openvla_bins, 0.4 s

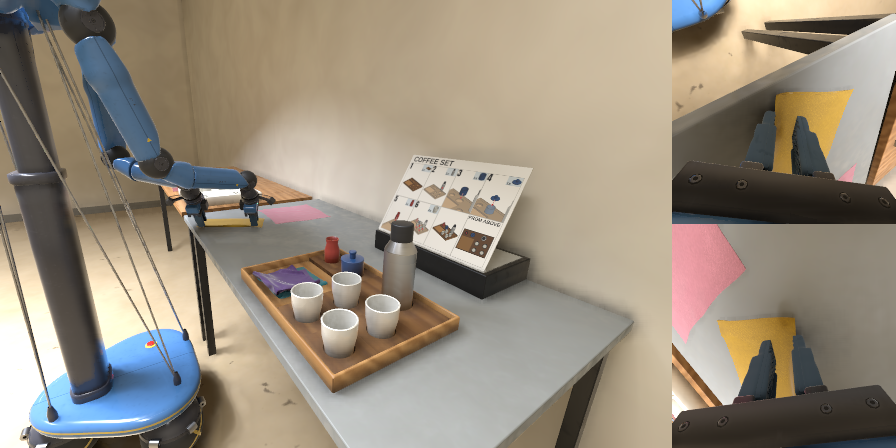R -352 -14 1375, -6 68 73, 7 73 -68, 22. L -573 -12 1358, -4 68 73, -6 -73 68, 22. Base. Camera 1233, 2 -95 -30

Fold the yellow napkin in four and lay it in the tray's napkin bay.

129 114 102 120 139 131 78 131 111 111 121 138 132 78 128 128 128
